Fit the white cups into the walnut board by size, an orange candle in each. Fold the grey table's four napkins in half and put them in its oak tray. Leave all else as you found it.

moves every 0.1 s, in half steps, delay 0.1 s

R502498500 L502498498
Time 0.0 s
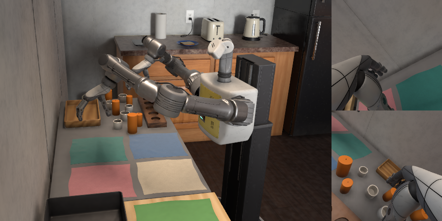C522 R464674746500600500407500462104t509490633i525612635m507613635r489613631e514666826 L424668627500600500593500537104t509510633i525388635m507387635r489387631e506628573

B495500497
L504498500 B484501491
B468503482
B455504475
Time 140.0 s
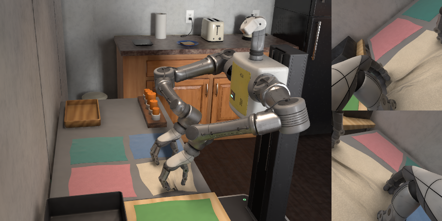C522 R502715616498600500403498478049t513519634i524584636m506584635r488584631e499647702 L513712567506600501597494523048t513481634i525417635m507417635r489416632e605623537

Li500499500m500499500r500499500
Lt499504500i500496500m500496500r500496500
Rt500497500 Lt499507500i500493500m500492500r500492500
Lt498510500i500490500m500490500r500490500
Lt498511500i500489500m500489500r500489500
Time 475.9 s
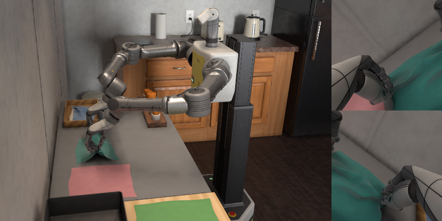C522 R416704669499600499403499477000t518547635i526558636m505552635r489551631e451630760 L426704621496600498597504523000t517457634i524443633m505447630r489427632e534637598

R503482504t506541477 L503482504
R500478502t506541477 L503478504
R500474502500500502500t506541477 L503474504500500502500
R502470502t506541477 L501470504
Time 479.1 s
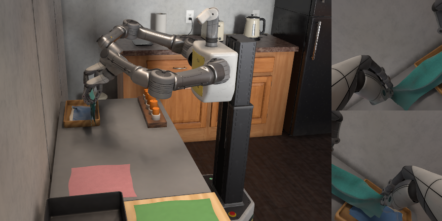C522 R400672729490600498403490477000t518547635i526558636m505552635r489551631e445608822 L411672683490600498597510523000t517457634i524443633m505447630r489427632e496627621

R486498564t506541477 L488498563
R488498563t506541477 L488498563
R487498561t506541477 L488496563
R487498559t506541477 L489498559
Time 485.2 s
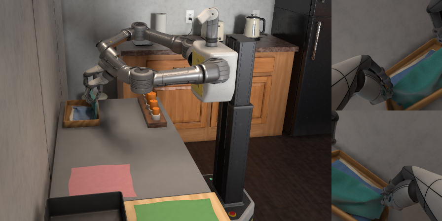C522 R390688770490599498403490478000t518547635i526558636m505552635r489551631e456617853 L404688724490599498597510523000t517457634i524443633m505447630r489427632e475635653

R495504497t506541477 L498502498
R493506497500498498500t506541477 L495504497
R491508496t506541477 L495504497
R491508494t506541477 L495504497
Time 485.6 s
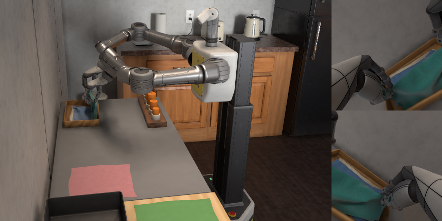C522 R389689769491600498403490477000t518547635i526558636m505552635r489551631e455618852 L403689724490600498597510523000t517457634i524443633m505447630r489427632e475635653

R489510494t506541477 L493506497
R489510496500500500500t506541477 L493506497
R489510496t506541477 L493506497
R491510496500500498500t506541477 L493506497
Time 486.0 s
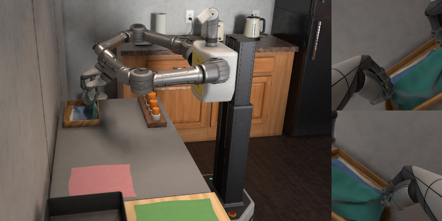C522 R386692769491600498403491477000t518547635i526558636m505552635r489551631e454620851 L401690723490600498597510523000t517457634i524443633m505447630r489427632e474636654

R497510496501500496500t506541477 L493508497
R504508499501500496500t506541477 L493508497
R510504500501500496500t506541477 L493506497
R513502502501500496500t506541477 L493506497
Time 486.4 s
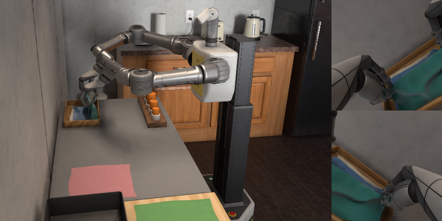C522 R385694768494600498403493477000t518547635i526558636m505552635r489551631e453621849 L399692723490600498597510523000t517457634i524443633m505447630r489427632e474637655

R515502501501500496500t506541477 L493506497
R513504502501500496500t506541477 L495506497
R513504502501500496500t506541477 L495504497
R510502500501500496500t506541477 L495504497
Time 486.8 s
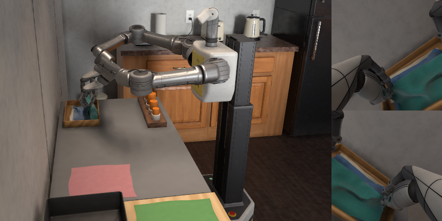C522 R387696769497600499403497477000t518547635i526558636m505552635r489551631e453621850 L397694723490600498597510523000t517457634i524443633m505447630r489427632e474638655

R510500500t506541477
R506500499502500498500t506541477 L500500498
R506498499t506541477 L500500498
Rt506541477 L502500498498500500500
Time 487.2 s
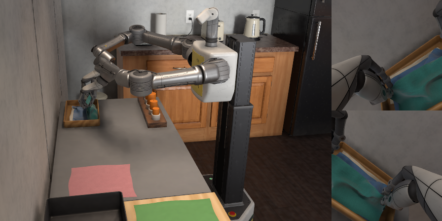C522 R389696769500600500403500477000t518547635i526558636m505552635r489551631e453621850 L396695723490600498597510523000t517457634i524443633m505447630r489427632e474639656

R504498499t506541477
Rt506541477
Rt506541477
Rt506541477 L502498500
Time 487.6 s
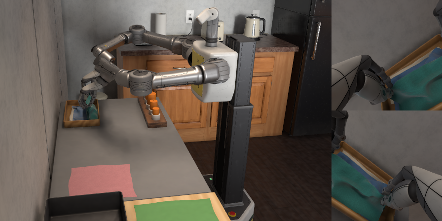C522 R389696769500600500403500477000t518547635i526558636m505552635r489551631e453621850 L396695723490599497597510523000t517457634i524443633m505447630r489427632e474638656

R502498498t506541477
R500500498t506541477 L500500498
R498502498t506541477 L495502497
R495502497500500502500t506541477 L493504497
R493504497t506541477 L491506496
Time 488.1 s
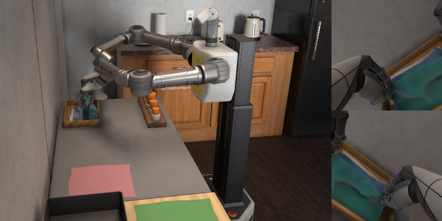C522 R388697769500600500403500477000t518547635i526558636m505552635r489551631e453621849 L395695722490599497597510523000t517457634i524443633m505447630r489427632e474639656

R493506495499500504500t506541477 L489510496
R491508496t506541477 L487512494
R489510494499500504500t506541477 L485512495
R487510494t506541477 L482512493502500502500
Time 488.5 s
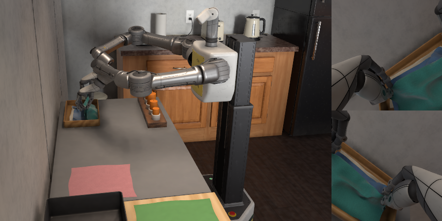C522 R386699769498600499403498477000t518547635i526558636m505552635r489551631e452623848 L392698722491599497597510523000t517457634i524443633m505447630r489427632e473640658

R487510494499500504500t506541477 L482512493
R487508496t506541477 L482512493
R487510496499500504500t506541477 L483512495
R489510496t506541477e491508483 L483512495
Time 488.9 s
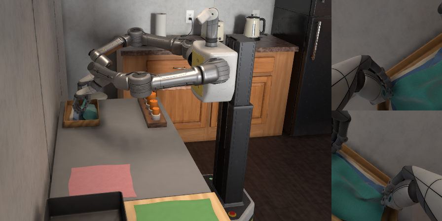C522 R382701768496600499403496477000t518547635i526558636m505552635r489551631e451625847 L387701721490599498597510523000t517457634i524443633m505447630r489427632e473642659

R489510494501500504500t506541477 L482512493
R487508494501500504500t506541477 L484514493
R487510494499500504500t506541477 L485514495
R487510496499500504500t506541477 L483512495
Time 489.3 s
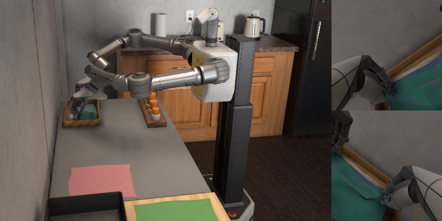C522 R379704767494600499403494477000t518547635i526558636m505552635r489551631e450626845 L383704720490600498597510523000t517457634i524443633m505447630r489427632e472644662

R489510496499500504500t506541477 L482510493
R489508496t506541477 L485510495
R491506496501500504500t506541477 L489510496
R493504495t506541477 L491506496
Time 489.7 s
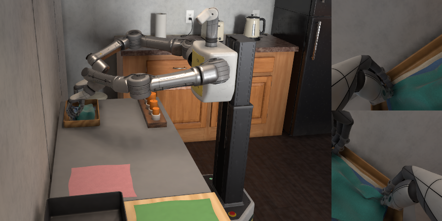C522 R376706766492600498403491477000t518547635i526558636m505552635r489551631e449628843 L379707719490600498597510523000t517457634i524443633m505447630r489427632e472645664

R495504497t506541477 L493504495
R498502498498500502500t506541477 L495502497
R500500498t506541477 L498502498
Rt506541477
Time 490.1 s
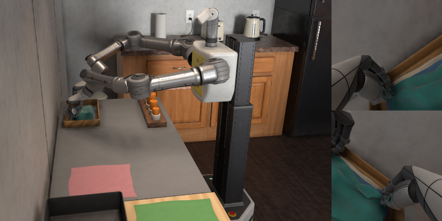C522 R374708766490599498403490477000t518547635i526558636m505552635r489551631e449629842 L377709718490599498597510523000t517457634i524443633m505447630r489427632e471646666

Rt506541477
Rt506541477
Rt506541477
Rt505540477r500501500 Lt499506501i501493503m501489506r500509500
Rt503527486i496484493m501497497r500506501 Lt498511501i501488503m502483507r500505500
R502498500t499501497i499505500m501512500r500515501 L502496498t498515500i501483502m502479505r500500499
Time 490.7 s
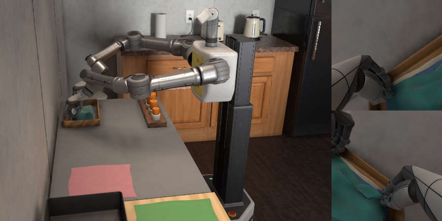C522 R374708766490599497403490477000t518547635i526558636m505552635r489551631e449629842 L377709718490599498597510523000t517457634i524443633m505446630r489428632e471646666

R502498498502500498500t497482500i500516500m501519501r500518500 Li500489500m500489501r500493500
R500498498t496477500i499518500m501516500r500518499 Lt499505500i500495500m499496499
Ri499513499m500514501 L500496498m499501499r500497500
R500496498t499492500i500504499m500506500 Li500501499
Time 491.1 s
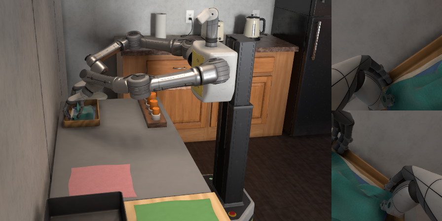C522 R374708766491600498403491477012t517539634i525567637m506566635r489567632e449629841 L377709718490599498597510523029t515471634i525427636m507426636r489428631e471646666

R500496498500502498500i500499499 L500494500
Rt500501500 L500496498i500501500
R500496498502500498500 L500496498
L500496498
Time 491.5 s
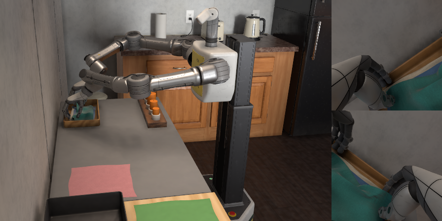C522 R373708766492600498403492478033t515526634i525575635m506575635r489575631e448629841 L376708718490599498597510523028t515472634i525427635m506427635r489427631e471646667

R500498498502500498500 L500494498
R500498498
R500496498500500498500 L502496498500500498500
R500496498500500498500 L500496498
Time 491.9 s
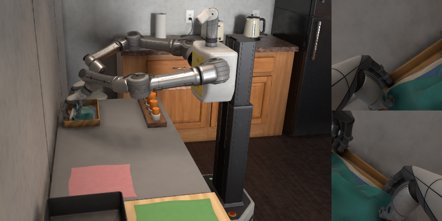C522 R373708766494600499403494478032t515527634i525575635m506575635r489575631e448629840 L376708718490599498597510523028t515472634i525428636m506427635r489427631e471646667

hold
L502496498
R502498498502500500500
hold
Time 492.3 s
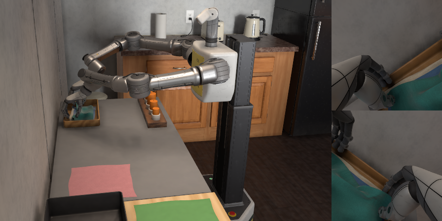C522 R372708766495600499403495478032t515527634i525575635m506575635r489575631e448629840 L375707718491600498597509523028t515472634i525428636m506427635r489427631e471645668

L502498498
hold
hold
hold
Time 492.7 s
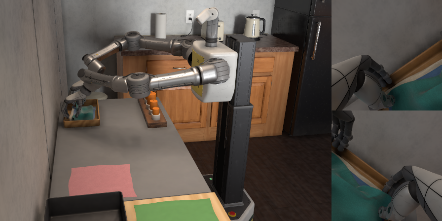C522 R372708765495600499403495478032t515527634i525575635m506575635r489575631e448629839 L375707718491600498597509523028t515472634i525428636m506427635r489427631e471645668

R502492500 L504492499
R502486498 L504488499
R500478498 L504480499e500500502
R500472498 L504474497
R498466498 L504468497
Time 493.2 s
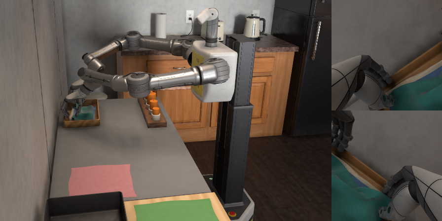C522 R372705765495600499403495477032t515527634i525575635m506575635r489575631e448628839 L375705718491600498597509523028t515472634i525428636m506427635r489427631e471645667

R498464498 L502466500500500502500
R498464498500500498500 L502466500
R498464498 L504466499
R498464498498500500500 L504466497
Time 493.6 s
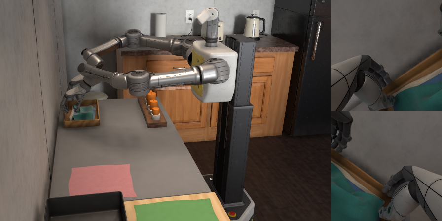C522 R371699765496600499403495477032t515527634i525575635m506575635r489575631e448626840 L375699718490599498597510523028t515472634i525428636m506427635r489427631e471641666

R498468498 L504470497
R500474498 L504476499
R502482498 L502484500
L502492500
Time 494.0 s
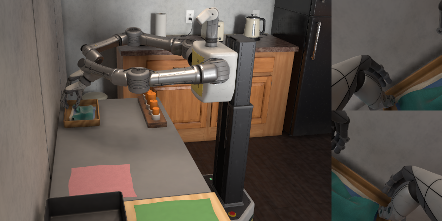C522 R370693765496600498403495478032t515527634i525575635m506575635r489575631e448623840 L375693718490599498597510523028t515472634i525428636m506427635r489427631e471638666

R502496498
hold
hold
R507498493t500498500i500502500m500502500r500502500 L507498493t500501500i500498500m500499500r500499500
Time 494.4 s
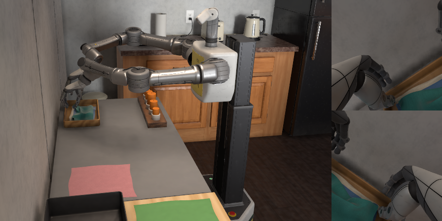C522 R370692765496600498403495477032t515527634i525575635m506575635r489575631e448623840 L375692718490599498597510523028t515472634i525428636m506427635r489427631e471638666

R512498486t499494500i500505500m500506500r500506500 L512498486t499504500i500495500m500496500r500495500
R516498477t499491500i500509500m500509500r500509500 L518498476502500500500t499507500i500492500m500492500r500492500
R520498468t498490500i500510500m500510500r500510500 L522498467t498510500i500490500m500490500r500490500
R527500458t498489500i500511500m500511500r500511500 L529498458t498511500i500489500m500489500r500490500
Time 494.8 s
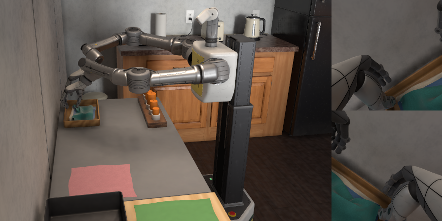C522 R371692763495600498403495477039t514523634i525578635m506579635r489579631e448622839 L376692716490599498597510523033t514474635i525424636m506425635r489424631e472638662

R531500451502500500500t498489500i500511500m500511500r500511500 L535498449500500498500t498511500i500489500m500489500r500489500e521508447
R537498440t498491500i500509500m500509500r500509500 L541500437t498511499i500489500m500489500r500489500e527512438
R542498431 L545500428501500496500t499509499i500491500m500491500r500491500
R545500426500500498500 L549498424
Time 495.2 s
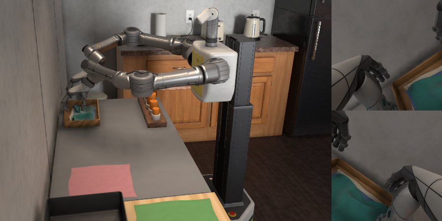C522 R377692753496600499403495477069t512509634i525594636m506594635r489594631e446621833 L383693705491600498597510523064t512489634i525409636m506409635r489408631e476639650

R545500426i500501500 L551498423m500498500
R545498426 L551500423502500498500
R547500426502498498500 L551500423501500496500
R547502426 L551500423
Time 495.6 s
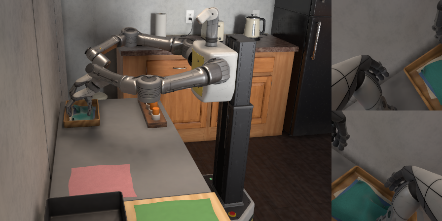C522 R386692737496600499403496478074t511506634i525596636m506596635r489596631e443621823 L393693689492600499597508523074t511494634i525404636m506404635r489403631e485638634

R547500424 L551500423499500496500
R547500424 L551500423
R545500426 L551498425501500496500
R545500428 L551498425
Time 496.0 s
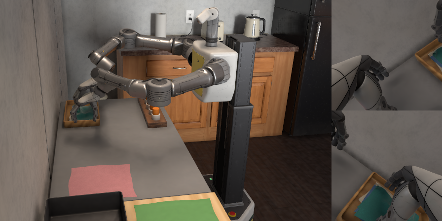C522 R394693723498600500403498477074t511506634i525596636m506596635r489596631e442621810 L402693675494600499597506523074t511494634i525404636m506404635r489403631e497637621

R545500428500500498500 L551500425
R545500428 L549500428499500496500
R542500433 L546500430e558500461
R537500440500500500500 L541498437
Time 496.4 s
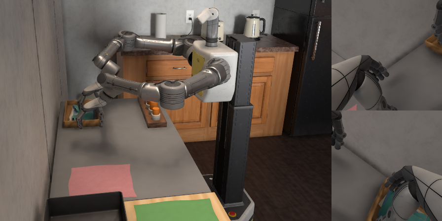C522 R404693706499600500403499477074t511506634i525596636m506596635r489596631e442621796 L414694657496600500597504523074t511494634i525404636m506404635r489403631e511635610

R533500449 L537498446502500498500
R527498460 L531498458
R523498469 L525498469500500498500
R516498479 L516498479
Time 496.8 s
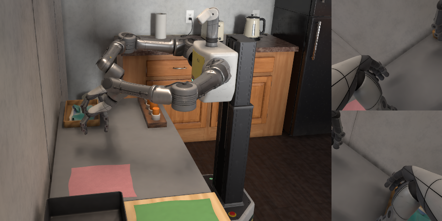C522 R411694695499600500403499477074t511506634i525596636m506596635r489596631e443621785 L421694646497600500597503523074t511494634i525404636m506404635r489403631e521634603

R512498486 L512498486
R505498495500500498500
hold
R501498504500500500500
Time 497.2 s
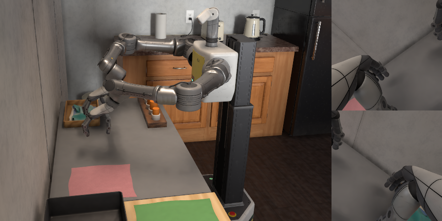C522 R414694690499600500403499477074t511506634i525596636m506596635r489596631e444622782 L424694641498600500597502523074t511494634i525404636m506404635r489403631e525633602

hold
R502498502
hold
R501498504
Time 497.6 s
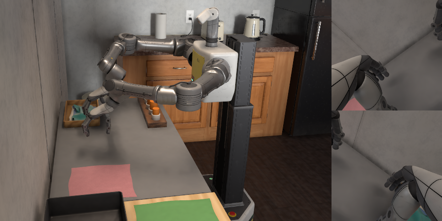C522 R414694690499600500403499477074t511506634i525596636m506596635r489596631e444622782 L424694641498600500597502523074t511494634i525404636m506404635r489403631e525633602

R501500506 L501496506
hold
hold
hold
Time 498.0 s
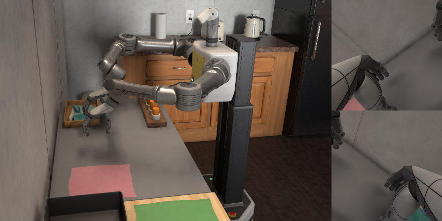C522 R414694691499600500403499477074t511506634i525596636m506596635r489596631e444622782 L424694642498600500597502523074t511494634i525404636m506404635r489403631e525633602

hold
B500505500
B500513500
B500524500
B500533501
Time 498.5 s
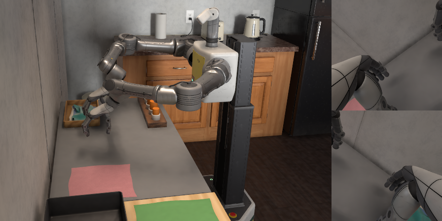C522 R414694688499600500403499477074t511506634i525596636m506596635r489596631e444622780 L425693639498600500597502523074t511494634i525404636m506404635r489403631e525633600

L503500495 B500542501
B500549500
B500555500
B500560501
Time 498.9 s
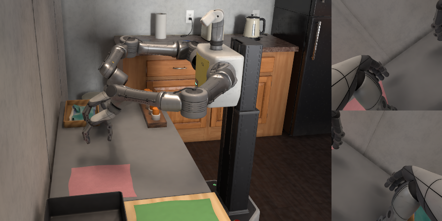C522 R419694669499600500403499477074t511506634i525596636m506596635r489596631e448622763 L429694620498600500597502523074t511494634i525404636m506404635r489403631e529633583

B500564501
B500566501
B500566501
B500565501
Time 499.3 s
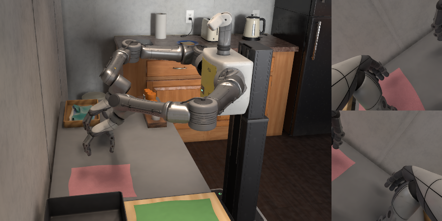C522 R425694642499600500403499477074t511506634i525596636m506596635r489596631e454622737 L436694593498600500597502523074t511494634i525404636m506404635r489403631e535633558

B500563501
B500559501
B500553500
B500546500
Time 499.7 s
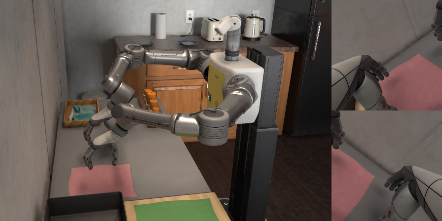C522 R431694617499600500403499476074t511506634i525596636m506596635r489596631e460622711 L442694568498600500597502523074t511494634i525404636m506404635r489403631e542633532

B500539501
B500530501
B500521500
B500511500
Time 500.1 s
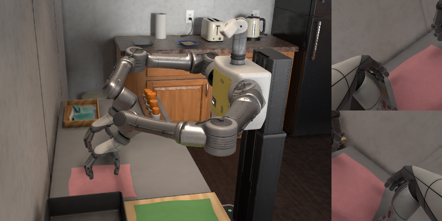C522 R435694602499600500403499476074t511506634i525596636m506596635r489596631e464622695 L446694553498600500597502523074t511494634i525404636m506404635r489403631e546633516

hold
hold
hold
hold
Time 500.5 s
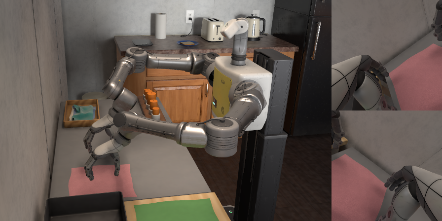C522 R435694601499600500403499476074t511506634i525596636m506596635r489596631e465622692 L446694552498600500597502523074t511494634i525404636m506404635r489403631e547633513

hold
hold
hold
hold
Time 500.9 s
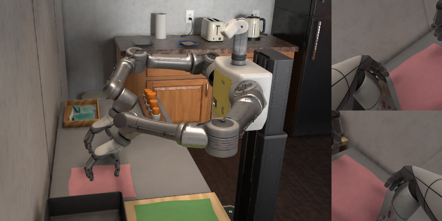C522 R435694600499600500403499476074t511506634i525596636m506596635r489596631e465622692 L446694551498600500597502523074t511494634i525404636m506404635r489403631e547633513

R501506504 L501506504
R501516504 L500516502
R501530504 L498530502
R501540504 L497542505
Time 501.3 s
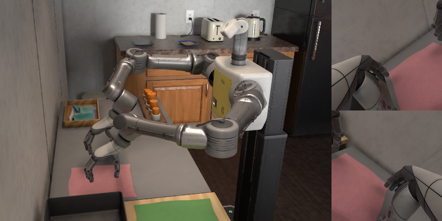C522 R435696601499600500403499476074t511506634i525596636m506596635r489596631e465623692 L446696552498600500597502523074t511494634i525404636m506404635r489403631e547634513

R499548506500502500500 L497548507
R499548506 L497548507500502500500
R499548506 L497548507
R501546506 L497546507
